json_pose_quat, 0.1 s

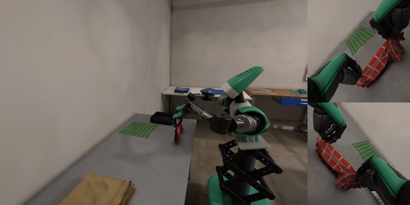R 530 -83 146, 0 1 -100, 96 29 1, 0, tips 14 46 122, 17 59 126, 4 51 124, -13 49 122, -28 51 109. L 533 84 145, -1 1 -100, -96 29 2, 0, tips 15 -46 122, 19 -57 125, 4 -53 124, -12 -51 122, -27 -52 110. Base. Camera 447 1224 681, 23 -93 -29, -97 -24 -1
{"right": {"position": [0.530, -0.083, 0.146], "rotation": [0.002, -0.594, -0.805, -0.005], "gripper": 0.000, "thumb": [0.014, 0.046, 0.122], "index": [0.017, 0.059, 0.126], "middle": [0.004, 0.051, 0.124], "ring": [-0.013, 0.049, 0.122], "little": [-0.028, 0.051, 0.109]}, "left": {"position": [0.533, 0.084, 0.145], "rotation": [0.001, 0.597, -0.802, -0.010], "gripper": 0.000, "thumb": [0.015, -0.046, 0.122], "index": [0.019, -0.057, 0.125], "middle": [0.004, -0.053, 0.124], "ring": [-0.012, -0.051, 0.122], "little": [-0.027, -0.052, 0.110]}, "base": [0.000, 0.000, 0.000]}

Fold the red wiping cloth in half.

{"right": {"position": [0.549, -0.083, 0.130], "rotation": [0.012, -0.594, -0.804, 0.005], "thumb": [0.019, 0.071, 0.108], "index": [0.020, 0.037, 0.117], "middle": [0.005, 0.045, 0.121], "ring": [-0.013, 0.050, 0.122], "little": [-0.028, 0.052, 0.109]}, "left": {"position": [0.552, 0.084, 0.129], "rotation": [0.008, 0.597, -0.802, -0.016], "thumb": [0.020, -0.070, 0.109], "index": [0.020, -0.040, 0.118], "middle": [0.004, -0.048, 0.121]}}
